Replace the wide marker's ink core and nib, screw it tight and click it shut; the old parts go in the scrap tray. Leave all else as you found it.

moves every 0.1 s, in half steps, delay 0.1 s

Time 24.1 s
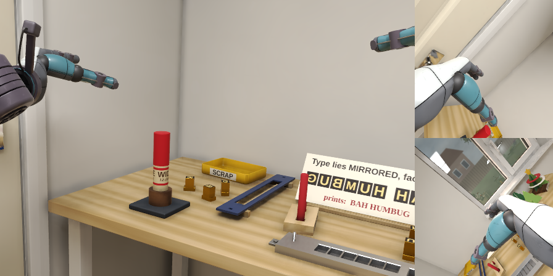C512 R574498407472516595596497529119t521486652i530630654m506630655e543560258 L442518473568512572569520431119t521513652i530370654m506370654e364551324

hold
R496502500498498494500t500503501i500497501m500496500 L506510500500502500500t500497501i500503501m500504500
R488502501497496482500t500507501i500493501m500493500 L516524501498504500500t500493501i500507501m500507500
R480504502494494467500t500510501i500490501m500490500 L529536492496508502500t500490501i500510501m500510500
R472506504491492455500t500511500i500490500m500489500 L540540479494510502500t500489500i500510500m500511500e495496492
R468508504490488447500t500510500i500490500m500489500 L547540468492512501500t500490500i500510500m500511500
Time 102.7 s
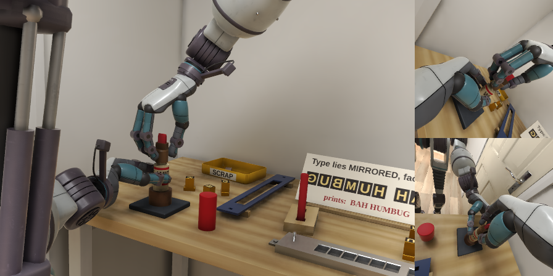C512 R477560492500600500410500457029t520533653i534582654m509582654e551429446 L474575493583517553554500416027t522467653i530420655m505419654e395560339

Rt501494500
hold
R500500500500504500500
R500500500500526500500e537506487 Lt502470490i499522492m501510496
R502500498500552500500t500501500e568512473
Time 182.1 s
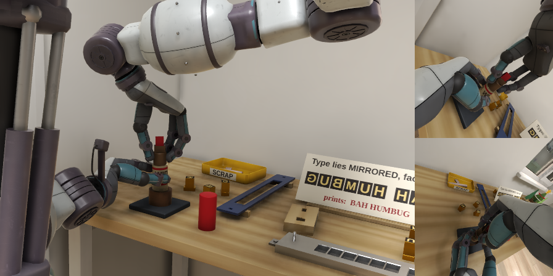C512 R476561493501600500592499539019t519534653i534570654m510576655e553482442 L474575492583517552553500415028t521466652i531419655m506418655e393560339

Rt500499500i500500499m501500500 Li500499500m500499500
Ri500501499m500500499 Lt500501500m500499500
Rt501497499i500503499m500502499 Lt500502500i500497500m500497500
Rt501494500i500510500m499507499 Lt500507500i500492499m500493499
Rt502493500i500517500m499511498 Lt500510501i499489499m500492500
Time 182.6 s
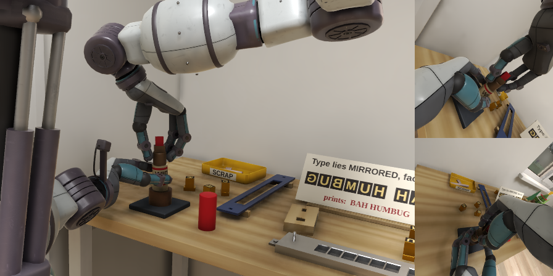C512 R476561493500600500592500540026t518531652i533573653m511580655e554482442 L475575493583517553554500416034t521469652i532416656m506414655e395560339

R500488500t502494501i500517501m498511499 Lt500507500i498493499m500495499
R500474500t502498501i500509501m499505500 Lt500502501i499498500
R500456502i500502501e506474504 Li499501500
R500446500t501502500e503452510
R502440500e503430514
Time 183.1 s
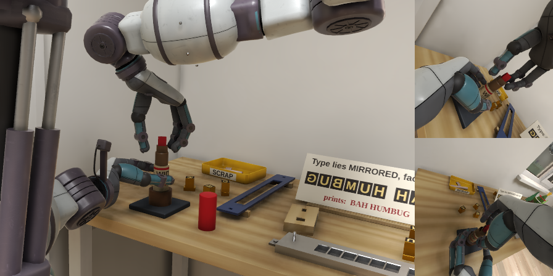C512 R476555493500600501592500540045t521525654i534590655m509590654e555479442 L475575493583517553554500416048t521476653i530408655m506408654e395560339

R500440500t501500500i500501500m500501500e501420514 Li500501500
R507456492500482500500t500497500i500504500m500503500e518430505
R515474485502462498500t500497500e541442491
R524494476504450496500i500502500e556456480
R526496478504446496500m500501500e558460474
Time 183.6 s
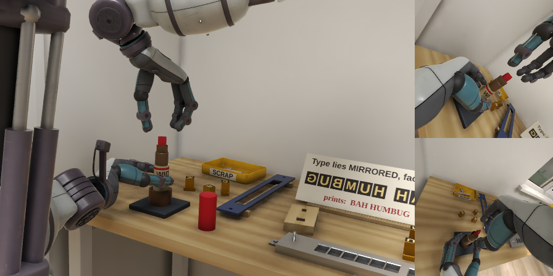C512 R479544490501600503581497559050t521523653i534593655m509593654e561459443 L474575493583517553554500416047t521476654i530409655m506408654e395560339

R524506478504446496500e556466472
R520516477504446496500e554472472
R518520479504446494500e550474472
R520522479504448494500e550476470
R522522480504448494500e551476468
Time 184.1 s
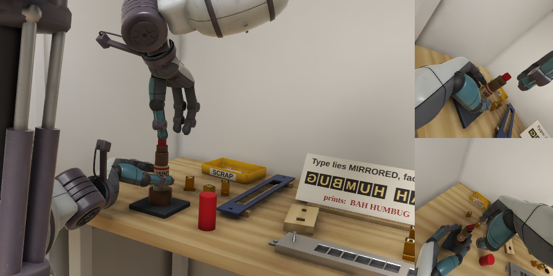C512 R484547485504600508543491590050t521523653i534593655m509593654e575451436 L475575493583517553554500416047t521476654i530409655m506408654e395560339

R522526478502446494500e551480466
R522524480502446494500e551478464
R522522480502448494500e549478462
R522522480502448494500e547478462
R522520480502446494500e545476461
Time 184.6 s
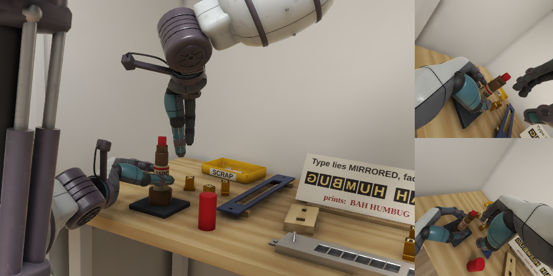C512 R489553480506599512501488599050t521523653i534593655m509593654e584447429 L475575493583517553554500416047t521476654i530409655m506408654e395560339

R522520478502446494500e545482459
R524518478503448492500e554502450
R524518478503448492500e559522440
R526520478501448490500e552516446
R526516478501448490500e535492459
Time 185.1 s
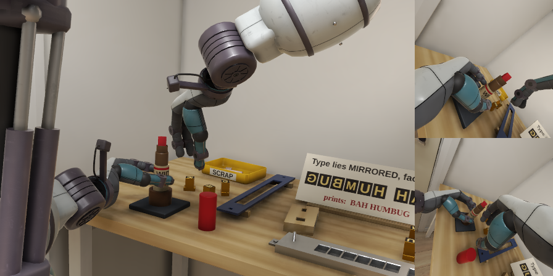C512 R494558474506598518454487588050t521523653i534593655m509593654e597445418 L475575493583517553554500416047t521476654i530409655m506408654e395560339

R524516478501448490500e529484466
R524516480503448490500
R524518480501448490500
R524516480501448488500
R523516482501448486500
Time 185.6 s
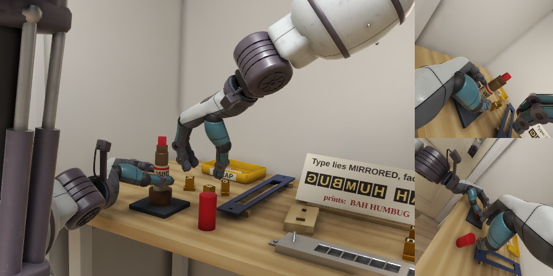C512 R501562468507597523418492556050t521523653i534593655m509593654e603440410 L475575492583517553554500416047t521476654i530409655m506408654e395560339

R519516483499458488500
R515510489499468490500
R508506495498482494500
R504502498
hold
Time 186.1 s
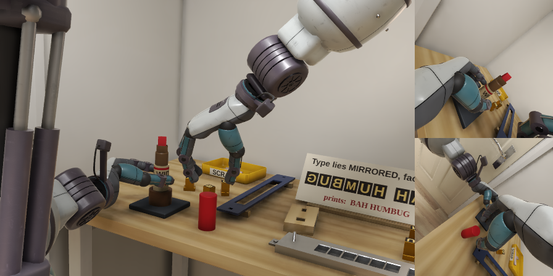C512 R504564465507596526404499530050t521523653i534593655m509593654e598429414 L475575493583517553554500416047t521476654i530409655m506408654e395560339

hold
hold
hold
hold
R496510502500498500500t500501500
R494522504t501506499i500497499m500498499
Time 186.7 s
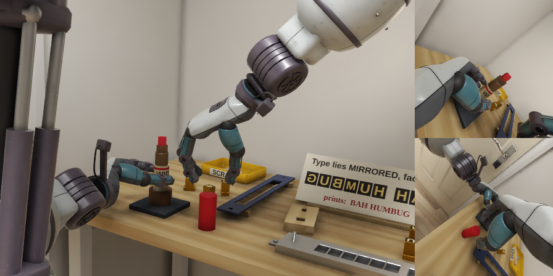C512 R504564465508596526405500530050t521523653i534593655m509593654e597429415 L475575493583517553554500416047t521476654i530409655m506408654e395560339

R492536505t500502500i500498500m500499500
R494544506502500498500t500504500i500498500m500498500
R496548504t500498500
R498546500t500501500i500499500
R500532500t500503500i500496500m500496500
